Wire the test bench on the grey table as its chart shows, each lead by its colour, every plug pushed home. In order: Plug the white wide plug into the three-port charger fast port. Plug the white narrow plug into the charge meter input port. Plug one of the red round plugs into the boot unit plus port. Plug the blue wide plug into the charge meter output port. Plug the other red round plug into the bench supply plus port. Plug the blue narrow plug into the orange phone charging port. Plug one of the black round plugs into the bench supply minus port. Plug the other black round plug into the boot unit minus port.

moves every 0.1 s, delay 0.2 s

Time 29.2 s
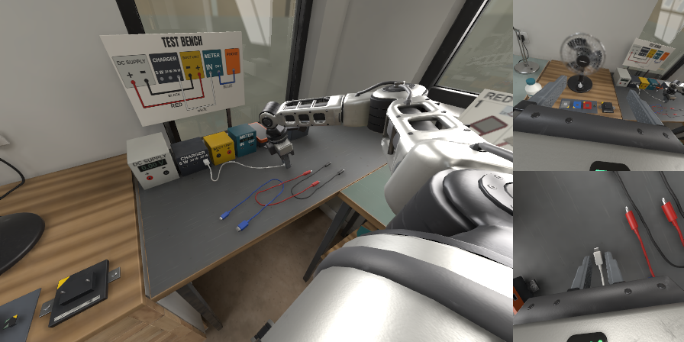C541 R529605378533594510529500404025e569534334 L401497206463529588592498540110e425547129 E461541

R500500500500500500475
hold
hold
hold
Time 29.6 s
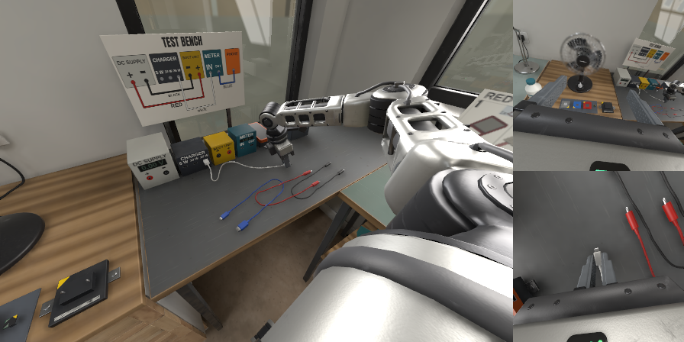C541 R529605378533594510529500404012e569534334 L401497206462529588592498540110e425547129 E461541

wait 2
R500494500
R499486500500499500500
R497475500500495500500
R494469501500490500500
R488472502500482500500
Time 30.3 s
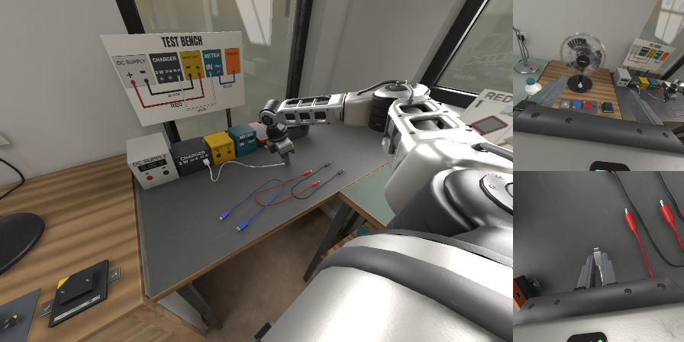C541 R529601378533594510530500405012e570532334 L401497206462529588592498540110e425547129 E461541

R483481502500475500500
R479491502500471499500
R477497502500471500500e497497501
R477500502500470500500e497496501
